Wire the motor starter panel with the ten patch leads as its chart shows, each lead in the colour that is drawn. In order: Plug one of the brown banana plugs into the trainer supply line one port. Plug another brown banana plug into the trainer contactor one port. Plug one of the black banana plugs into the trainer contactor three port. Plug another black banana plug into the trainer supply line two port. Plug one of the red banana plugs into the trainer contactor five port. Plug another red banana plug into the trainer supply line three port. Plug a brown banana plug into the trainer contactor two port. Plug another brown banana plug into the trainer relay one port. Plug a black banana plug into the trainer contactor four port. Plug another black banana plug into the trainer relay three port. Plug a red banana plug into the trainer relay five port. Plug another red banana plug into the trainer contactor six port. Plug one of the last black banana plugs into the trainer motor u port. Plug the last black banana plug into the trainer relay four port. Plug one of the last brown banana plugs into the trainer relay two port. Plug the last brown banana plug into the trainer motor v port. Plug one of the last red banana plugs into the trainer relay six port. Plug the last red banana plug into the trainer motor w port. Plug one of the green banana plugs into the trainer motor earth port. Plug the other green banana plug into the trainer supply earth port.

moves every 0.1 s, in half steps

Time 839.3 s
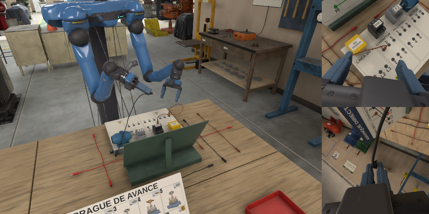C531 R489617487585546475486566573011e405652539 L513662541470579446413500549094e479653621

R552418581481472499500
R551418581481474499500
R549418582481476499500
R546416580482478497500
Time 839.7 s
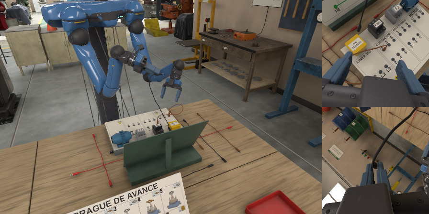C531 R501599505589543485473576558011e420645535 L513662541470579446413500549094e479653621

R544414581482478497500
R540414580482478497500
R535416577484480494500
R526424569488484495500
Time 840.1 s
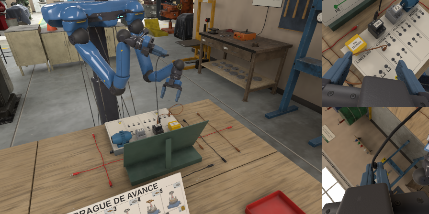C531 R510580523592539494467584543011e437634536 L513662541470579446413500549094e479653621

R520434561491486496500
R514444550493488496500
R511456538493492496500
R506474521
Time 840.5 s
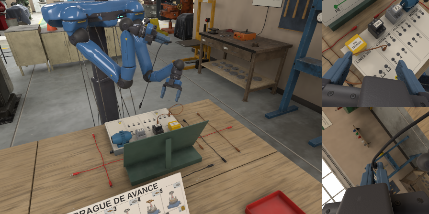C531 R514568534593536500466588534011e448625538 L513662541470579446413500549094e479653621

R502492508499498498500
hold
hold
hold
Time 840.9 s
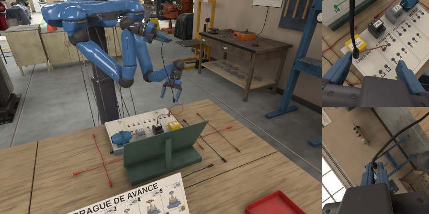C531 R514567535594535500467588534011e448625539 L513662541470579446413500549094e479653621

hold
hold
hold
hold
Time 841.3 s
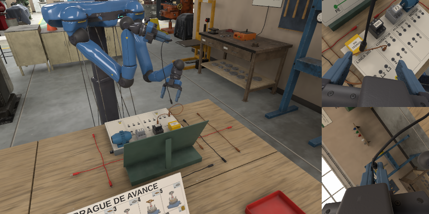C531 R514567535594535500467588534011e448625539 L513662541470579446413500549094e479653621

hold
hold
hold
hold
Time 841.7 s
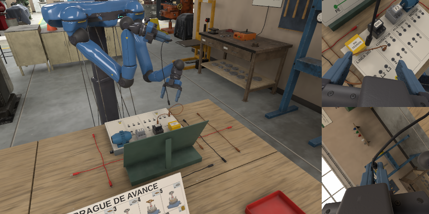C531 R514567535594535500467588534011e448625539 L513662541470579446413500549094e479653621

hold
hold
hold
hold
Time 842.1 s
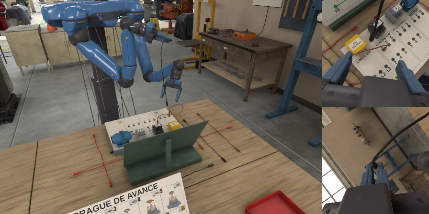C531 R514567535594535500467588534011e448625539 L513662541470579446413500549094e479653621

hold
hold
hold
hold
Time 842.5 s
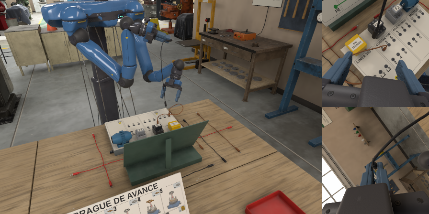C531 R514567535594535500467588534011e448625539 L513662541470579446413500549094e479653621

hold
hold
hold
hold
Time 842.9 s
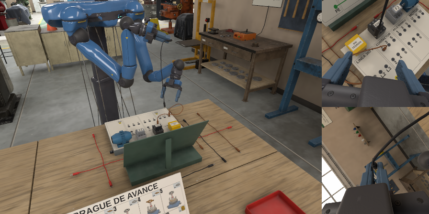C531 R514567535594535500467588534011e448625539 L513662541470579446413500549094e479653621

hold
hold
hold
hold
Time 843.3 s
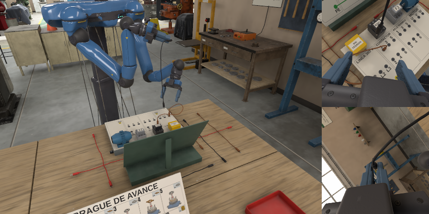C531 R514567535594535500467588534011e448625539 L513662541470579446413500549094e479653621

hold
hold
hold
hold
